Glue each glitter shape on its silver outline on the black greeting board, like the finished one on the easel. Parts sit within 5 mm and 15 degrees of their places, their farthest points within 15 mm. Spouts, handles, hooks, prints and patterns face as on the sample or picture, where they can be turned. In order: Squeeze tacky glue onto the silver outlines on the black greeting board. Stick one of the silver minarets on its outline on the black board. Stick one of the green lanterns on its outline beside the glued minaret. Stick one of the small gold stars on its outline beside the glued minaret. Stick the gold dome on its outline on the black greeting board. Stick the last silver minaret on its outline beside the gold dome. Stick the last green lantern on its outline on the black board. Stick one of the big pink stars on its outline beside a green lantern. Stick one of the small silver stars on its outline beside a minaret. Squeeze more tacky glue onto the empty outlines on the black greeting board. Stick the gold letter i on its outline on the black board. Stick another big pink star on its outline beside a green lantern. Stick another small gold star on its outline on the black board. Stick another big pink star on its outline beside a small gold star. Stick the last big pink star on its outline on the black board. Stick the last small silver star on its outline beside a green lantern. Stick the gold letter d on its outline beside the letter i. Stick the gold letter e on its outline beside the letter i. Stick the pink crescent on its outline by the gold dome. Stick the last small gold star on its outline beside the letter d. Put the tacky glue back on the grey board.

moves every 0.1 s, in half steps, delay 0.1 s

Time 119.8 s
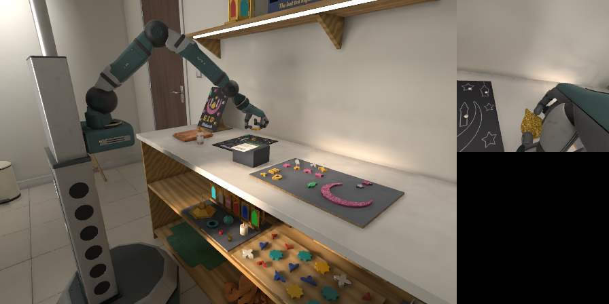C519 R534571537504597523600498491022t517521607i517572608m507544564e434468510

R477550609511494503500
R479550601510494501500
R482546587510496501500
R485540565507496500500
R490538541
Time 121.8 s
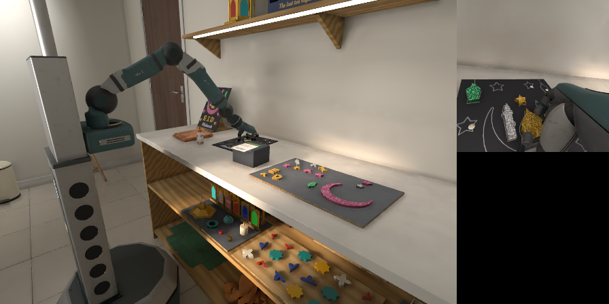C519 R528596571502593536600499496022t517521607i517572608m507544564e442484527

hold
R498502501t499503499i501495498m500501500
R497502502
R497502502501500502500
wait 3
Rt499501500i500497500
Rt501500500i500499500
Rt500498500i500502500
Rt499496500i500505500
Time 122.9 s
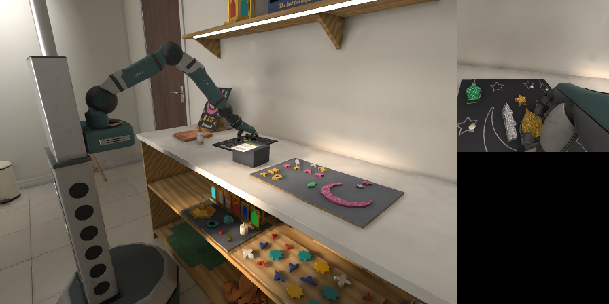C519 R527596572502593536600500496022t517521607i517572608m507545564e442484527

R500500500500500500500t499496500
hold
Ri499501500m500499505
Rm500500506
Rm500500506
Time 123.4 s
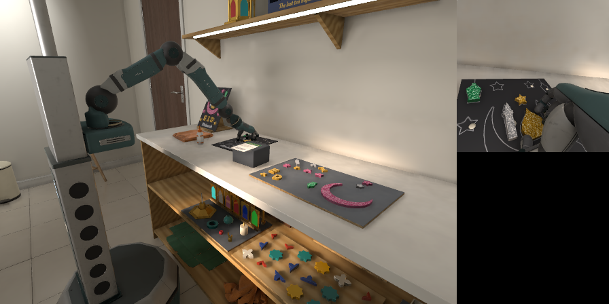C519 R527596572502593536600500496028t516517607i516576608m507544567e442484527

Rm500500505
Rm500499504
hold
hold
R504472495498500501500t502512500i502488500
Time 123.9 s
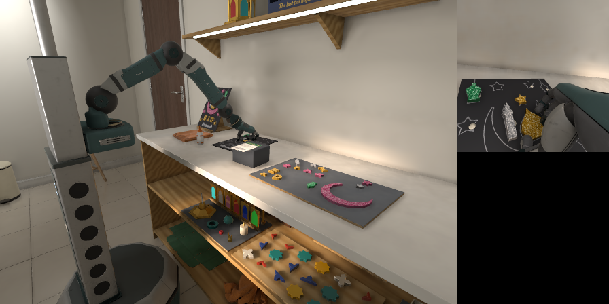C519 R527596572502593536600500496028t516517607i516576608m507543574e442484527

R510444485497500499500
R529428459492498498500t501511499i501489500
R551428433487498498500i500495500
R560440413486500499500t500503500
R560458401486502499500t500499500
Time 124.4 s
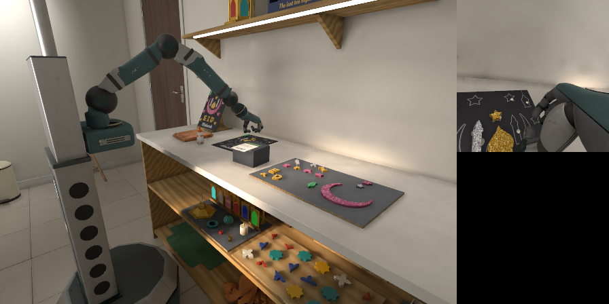C519 R535581561502596529600499496009t517529606i518564608m507543574e439478521

R560472394486502499500t500499499i501494498m500500499
R559484388486502499500t500499500i500499500m500500501
R555492386486502499500t501504498i501495498m499500500
R554494387486502499500t500502501i499503501m500500501
R553498385486502499500
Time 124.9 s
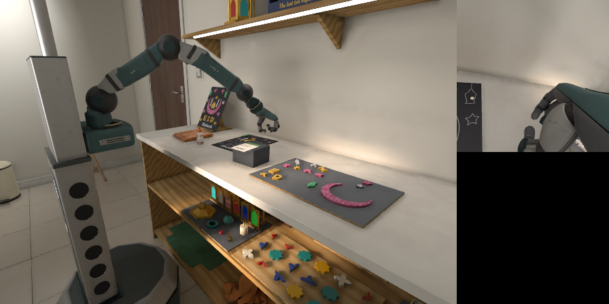C519 R551575531503599516600498495006t518531606i518560607m506543574e444480510

R553502385486502499500
R550508384487500501500i500501500
R547514384487500501500
R544526383487500501500
R539536390488498503500
